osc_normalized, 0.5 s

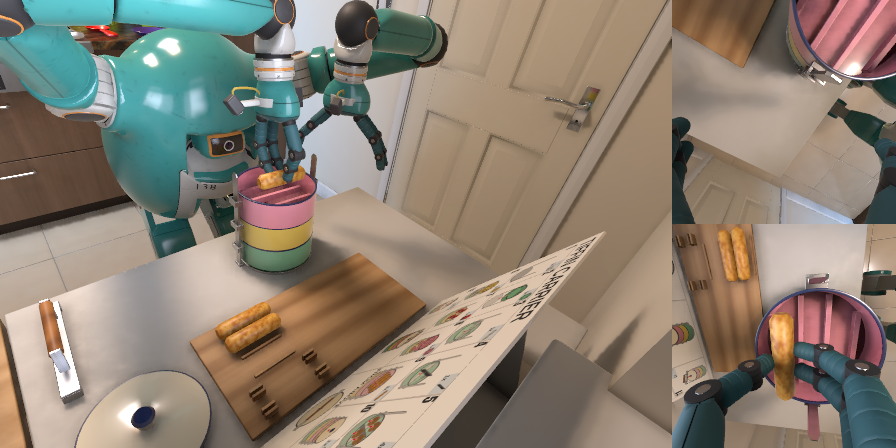R 409 -17 1000, 17 1 -99, -99 -1 -17, 17, tips 0 -17 145, 12 16 146, -12 16 146. L 379 143 985, 1 -1 -100, -87 -49 0, 126, tips 0 91 135, 12 -90 136, -12 -91 136. Camera 862 -325 1283, -58 58 -57, 64 76 12

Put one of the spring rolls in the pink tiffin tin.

[-0.080, 0.056, -0.011, 0.001, -0.026, 0.005, 0.97, 0.000, 0.000, 0.000, 0.000, 0.000, 0.000, 0.000, 0.000, 0.000, 0.000, 0.000, 0.000, 0.000, 0.000, 0.000, -1.00, 0.000, 0.000, 0.000, 0.000, 0.000, 0.000, 0.000, 0.000, 0.000]
